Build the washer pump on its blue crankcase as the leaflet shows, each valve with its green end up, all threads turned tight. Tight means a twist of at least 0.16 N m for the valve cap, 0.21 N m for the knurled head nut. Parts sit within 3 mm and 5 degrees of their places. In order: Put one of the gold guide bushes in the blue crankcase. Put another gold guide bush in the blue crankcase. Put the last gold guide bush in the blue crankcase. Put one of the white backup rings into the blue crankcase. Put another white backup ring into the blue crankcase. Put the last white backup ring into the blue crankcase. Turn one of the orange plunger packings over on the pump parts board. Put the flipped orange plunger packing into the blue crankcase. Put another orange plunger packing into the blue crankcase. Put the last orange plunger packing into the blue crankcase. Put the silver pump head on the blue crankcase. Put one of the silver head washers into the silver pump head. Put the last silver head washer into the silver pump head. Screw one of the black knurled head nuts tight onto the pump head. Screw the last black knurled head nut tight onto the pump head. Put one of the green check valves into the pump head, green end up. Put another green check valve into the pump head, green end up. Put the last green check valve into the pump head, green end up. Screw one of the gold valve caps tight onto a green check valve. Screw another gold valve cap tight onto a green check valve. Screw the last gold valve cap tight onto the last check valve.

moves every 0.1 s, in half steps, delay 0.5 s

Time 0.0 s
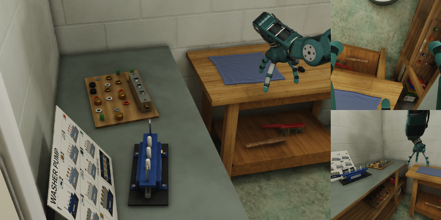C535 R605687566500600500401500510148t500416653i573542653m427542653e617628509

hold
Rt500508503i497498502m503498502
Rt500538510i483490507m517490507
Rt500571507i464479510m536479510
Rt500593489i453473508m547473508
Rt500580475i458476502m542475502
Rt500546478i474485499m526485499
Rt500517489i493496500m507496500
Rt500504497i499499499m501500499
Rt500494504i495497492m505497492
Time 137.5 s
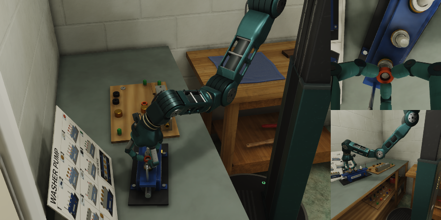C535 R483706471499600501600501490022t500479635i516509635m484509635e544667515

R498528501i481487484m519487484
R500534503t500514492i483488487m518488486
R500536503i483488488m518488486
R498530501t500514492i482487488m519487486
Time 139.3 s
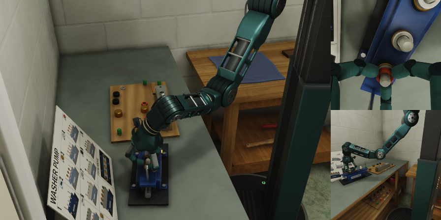C535 R483710471500600501600500490023t500478635i517510634m483510634e545668515

R499430524500512500500
R496442549500522500500m498501501
R496468572500530500500
R493488582500536500500
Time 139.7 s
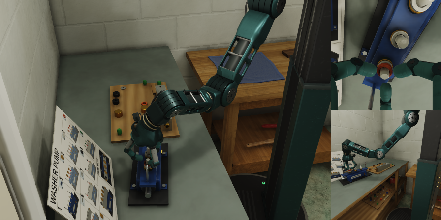C535 R483704472500600501600501490038t500471635i523513634m478513634e544667515

R493500585500536500500
R493510585502536499500
R493514582502538499500
R493514582500538500500
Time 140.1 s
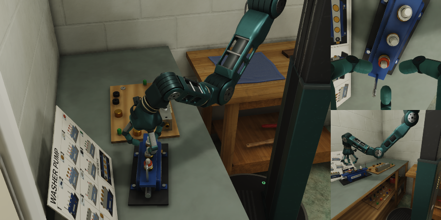C535 R482692479499600501598501479047t500468637i527516636m472516636e541666516

R495514583500536500500
R495516583501536502500
R493516582500536503500
R495516581498536507500
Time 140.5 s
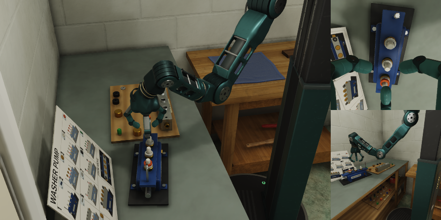C535 R481692497500600501588501453048t500468637i528516636m472516636e540670524

R494514579497534510500
R494514579496534511500
R495514581496536511500
R496514579497536510500
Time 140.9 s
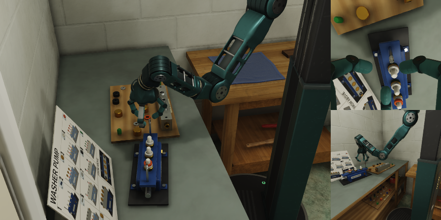C535 R480695515499600500572501430048t500468637i528516636m472516636e540674532

R495514578499534508500
R494516579498536507500
R493516582498536507500
R493516582498536507500
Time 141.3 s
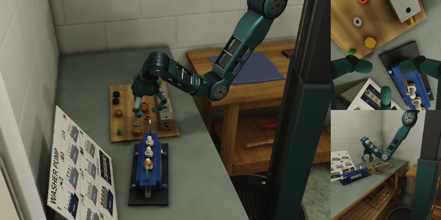C535 R478699533491600498550503414048t500468637i528516636m472516636e543678541

R493516582498536504500
R493516582497536502500
R493516582498536501500
R493524582499536498500
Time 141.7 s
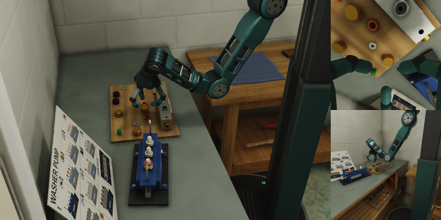C535 R476702553484599499522503402048t500468637i528516636m472516636e544680549

R494530579498536497500
R493540572497532490500
R493548562495526484500
R495552542495518481500
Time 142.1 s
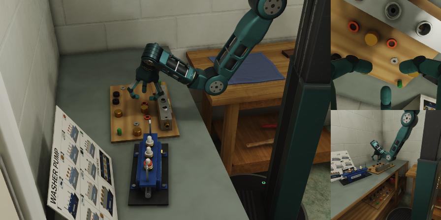C535 R475705569482598501498501400048t500468637i528516636m472516636e543680555

R497550522495510481500
R499540508497504487500
R498528501
R499512498500500500500
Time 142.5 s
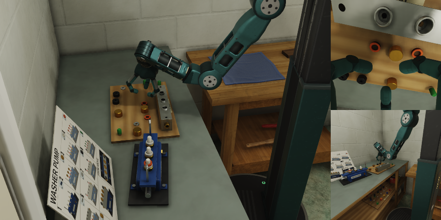C535 R474713585488599502473499404048t500468637i528516636m472516636e537676562

R502502499
hold
hold
R497516500t500502500i498499500m502499500
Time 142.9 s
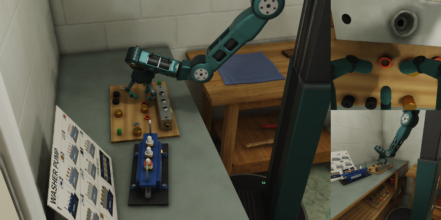C535 R474723590500600500466500406048t500468637i528516636m472516636e533673565

R497532500t500504500i496498500m504498500
R499536498t500504500i496498500
R500530500t500505500i496498500m504498500
R500522500t500505500i496498500m504498500
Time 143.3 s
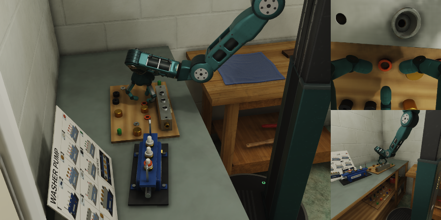C535 R474724590500600500466500406048t500468637i528516636m472516636e533673565

R500512500t500504500i496498500m504498500
R500506500t500503500i496498500m504498500
R500508500t500502500i496498500m504498500
Rt500503500i496498500m504498500
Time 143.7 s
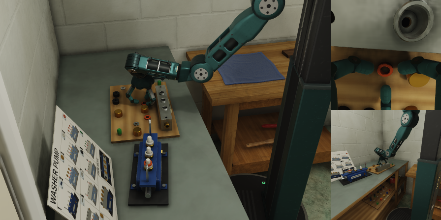C535 R473730589500600500466500406040t500472637i524514636m475514636e533673565

Ri496498501m504498501
Rt500503501i497498501m504498501
Rt500499500i500500501m500500501
Rt500500499i498499498m502499498
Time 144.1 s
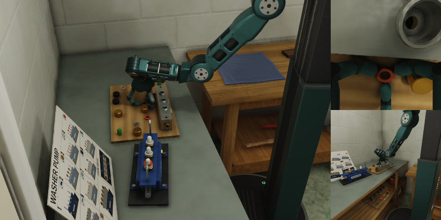C535 R473732590500600500466500406030t500477636i520511636m480512636e533673565

R502508499t500501498i497498497m503498497
R502506499t500502499i496498498m504498498
R502502499t500503499m504498498
R502496499
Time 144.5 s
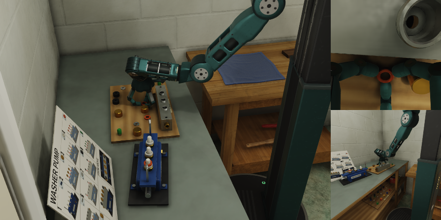C535 R473732590499600500466500406024t500479636i517510636m483510636e533673565

R502490499i496498498
R500484500
R500480500
R500474500
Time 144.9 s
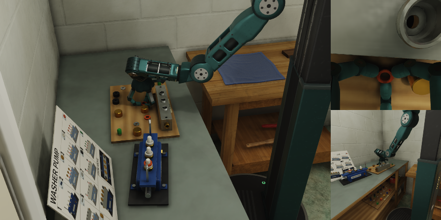C535 R473732590500600500466500406023t500479635i516509635m483510635e533673565

R500466500
R502456499501498502500
R502440486503492510500
R505432471505486516500m504497498
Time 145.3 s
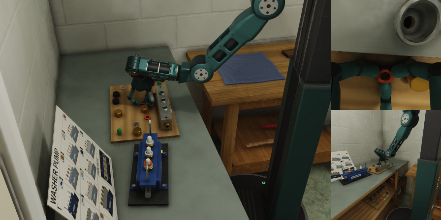C535 R473730589500600500466500406023t500479635i516509635m483510635e533673564

R508438453504476515500
R509448437503466510500m504497498
R507462431504462505500m503497498
R505472429503462500500
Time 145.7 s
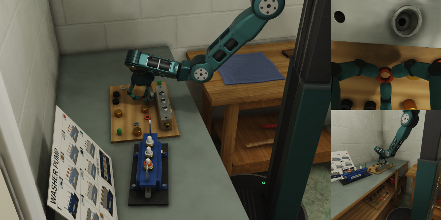C535 R473721589498600500467500405023t500479635i516509635m483510635e534674564

R505478429502462496500
R507482428501462494500
R505484429501462494500i496497497m503497498
R505484429501462492500m503497498
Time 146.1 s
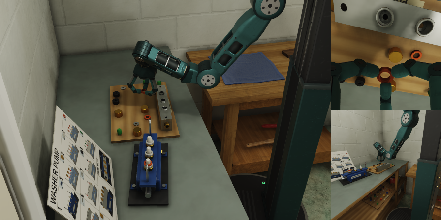C535 R475708578487599502487500401022t500479635i516509635m484509635e540678558

R505484429501462492500m503497498
R504486431501462492500i496497498m503497498
R504486431501462492500i496497498m503497498
R505484429501464492500i496497498m503497498
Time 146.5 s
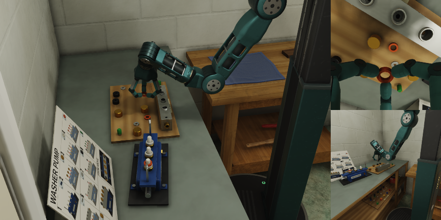C535 R476704562490599500516502401022t500479635i516509635m484509635e542679551

R507484431501464494500i496497498m503497498
R507484431500462497500i496497497m503497498
R507484428499462498500i496497497m503497498
R507484428497462500500i496497497m503497498
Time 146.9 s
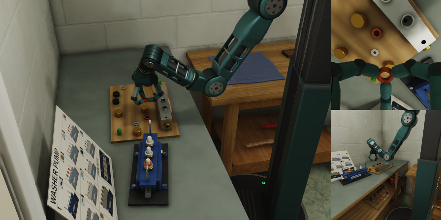C535 R477700547496600500544502410022t500479635i516509635m484509635e541678545

R505484429498462501500i497497498m503497498
R505484429500462500500i497497498m503497498
R508484430500462500500i497497497m503497498
R507484428500462500500i497497497m503497498
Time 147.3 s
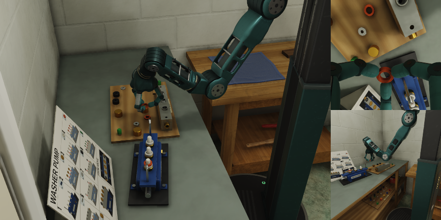C535 R479697532500600501567501426022t500479635i516509635m484509635e541676538

R507486428497462500500i497497497m503497498
R507488428497462500500i497497498m503497498
R507494431500462500500i497497498m503497498
R505502432500462500500i497496498m503497498
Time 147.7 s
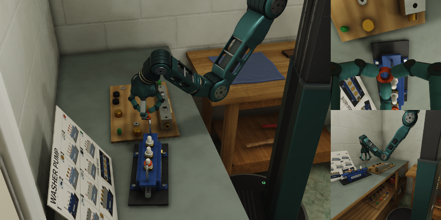C535 R480693516500600500586500448022t500479635i516509635m484509635e541675532

R506514437498466501500i497496498m503497498
R505524445498472501500i497496498m503497498
R504536463500480500500i497496498m503497498
R502542480499488498500i497496498m503497498
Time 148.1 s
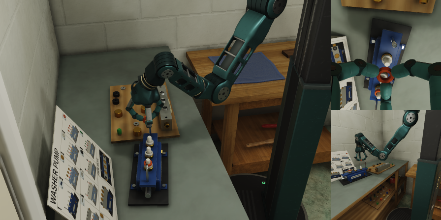C535 R482690500500600500597500475022t500479635i516509635m484509635e542672526

R501538492i497496498m503497498
R500526500498500501500i497496498m503497498
R501512502i497496498m503497498
R500504500i497496498m503497498
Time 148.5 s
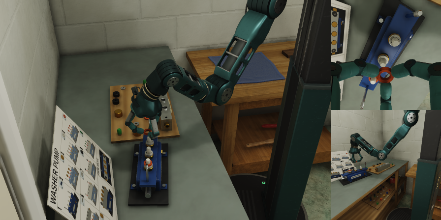C535 R483694487500600501600500499022t500479635i516509635m484509635e544672523

R500500500i497496498m503497499
Ri497496498m503497499
Ri497496498m503497498
R500510503i497496498m503496498
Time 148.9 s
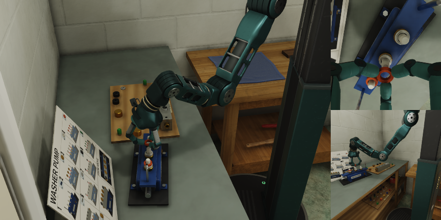C535 R483701486500600500600500502022t500479635i516509635m484509635e546674524

R498518504501500502500i497496497m503496497
R500520503i497496498m503496498
R500518500i497496498m503496498
R500516500i497496498m503496498
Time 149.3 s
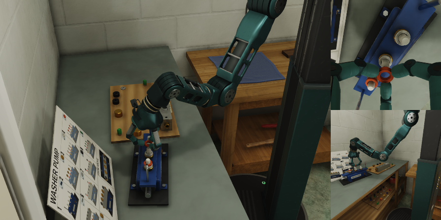C535 R483702486500600500600500502022t500479635i516509635m483510636e546674524

R500512500i497496498m503496498
Ri497496498m503496498
Ri497496497m503496498
R498506501i497496497m503497498
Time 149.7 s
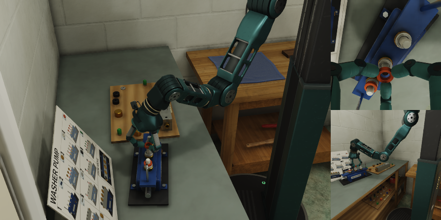C535 R483705486499600500600501502022t500479635i516509635m484509636e547675525

Ri497496498m502497498
Rt500504498i495495497m505495497
R498510501t500509495i488491491m512491492
R498518501t500515490i480487483m519487484
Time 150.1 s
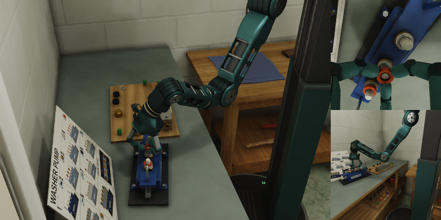C535 R483706486499600500600501502022t500479635i516509635m484509635e547675526

R501528502t500515490i480486483m520487484
R501536502i481487485m518487487
R500538503t500514492i482487486m518488489
R500542503t500514491i480488485m520488486
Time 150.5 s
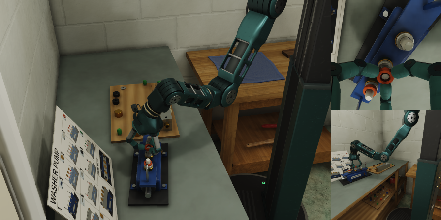C535 R483707486499600500600501502021t500480634i516509634m484509634e547675526

R500542503
hold
hold
hold
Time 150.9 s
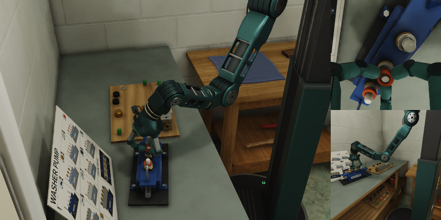C535 R483709486497600499600503502019t500481633i515509632m485509631e548676526

R500542503
R500546503
R500548503
R500546503
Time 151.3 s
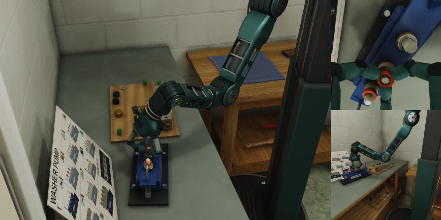C535 R483709486497600499600503502019t500481631i515509630m485509630e548676526

hold
hold
R500516503t500507497i489493494m512493494
R500506503t500500499i499499500m501499500
R500504503t500499500i499500500m501500500
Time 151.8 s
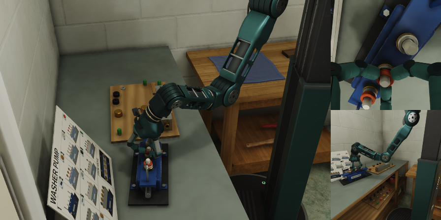C535 R483712486498600500600502502019t500482631i515509631m484509631e549677527

R500502503t500499499i500500499m500500499
Rt500499500i500500499m500500499
R498502501
R498500501
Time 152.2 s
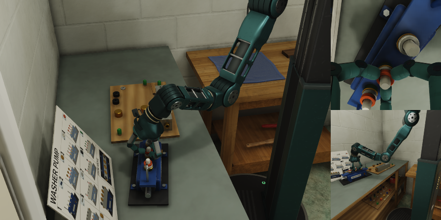C535 R483712486498600500600502502020t500481632i515509632m484509632e548676527

R498498501
R500492500
R500484500m502499500
R498470501m502499499
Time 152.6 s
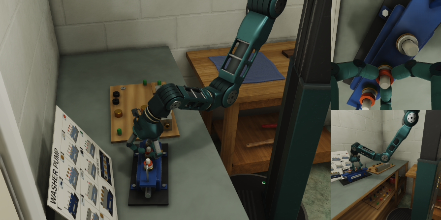C535 R483712486499600500600501502024t500479631i516509632m482510632e548676527

R498462501499500498500
R499474498t500499501i502501501m499501501
Rt500498503i504502503m497502503
Rt500497504i504503504m496502504
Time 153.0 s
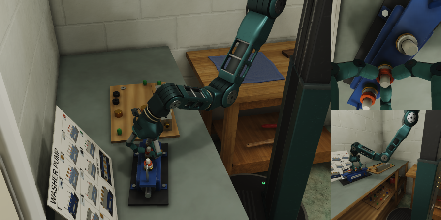C535 R483710486499600500600501502024t500479631i516509631m482510632e548676526

Rt500497504m496502504
Rt500502503i500500503m500500503
R500498500t500505502i497498502m503498502
Rt500506501
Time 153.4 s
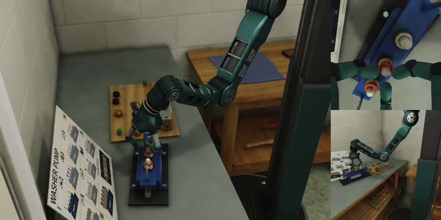C535 R483704486500600500600500502025t500478632i518510632m482510632e546675525

Rt500504500i496497500m504497500
Rt500504497i494496496m506496496
Rt500501500i498499500m502499500
Rt500503498i495497497m505497497
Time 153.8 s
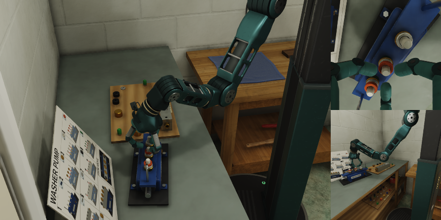C535 R483704486500600500600500502028t500478637i520511637m481511637e546674525

Rt500507496i491495494m509495494
Rt500499501i501501501m499501501
R500506500
R500512500
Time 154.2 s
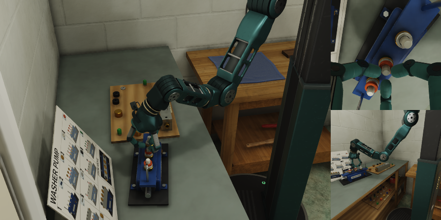C535 R483704486500600500600500502016t500483635i514508635m486508635e546674525

R501518502
R500524500
R500526500
R500526500
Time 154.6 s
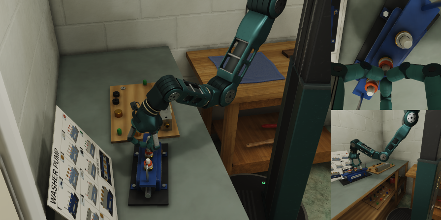C535 R483705486500600500600500502013t500484636i512507635m488507635e546675525

R501524502
Rm499501502
hold
Rt500501500i498499500m502499500
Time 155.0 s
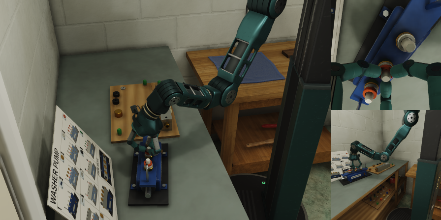C535 R483708486499600500600501502017t500483636i514508636m486508636e547675526

R501520502
R501504502i499500500m501500500
R501488502t500498501i501501501m499500501
R500486500t500497501i502501501m498501501
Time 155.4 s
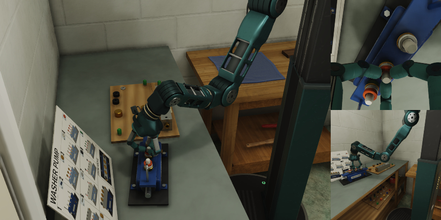C535 R482709486498600499600502502016t500484635i514508634m486508635e547676526

Rt500497500i503502500m497501500
Rt500495500i505503500m496502500
R501498502t500490501i509505501m491505501
Rt500487503i512507502m489507502
Rt500490502
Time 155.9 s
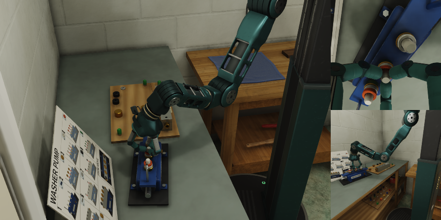C535 R482708486500600500600500502017t500483635i514508634m486508635e547675526

R500492500m494503501e500492500
R500476500e500476500
R500460500e500462500
R500450500e499456498
